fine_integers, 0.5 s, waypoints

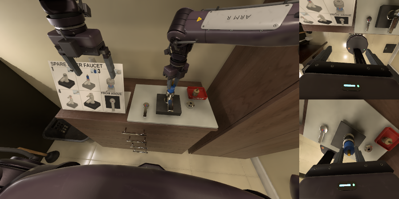R 536 -59 192, 0 0 -100, 61 -79 0, 34. L 383 226 356, 0 0 -100, 0 -100 0, 110. Base. Camera 131 11 559, 62 8 -78, 13 -99 0
53618,-5945,19167,29697,10205,-90,3376,38309,22596,35621,31402,-1,-33,11000,0,0,0

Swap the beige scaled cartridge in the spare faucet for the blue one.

53618,-5945,16167,29700,10178,-70,0,38305,22574,35613,31411,0,-16,11000,39,-49,-5
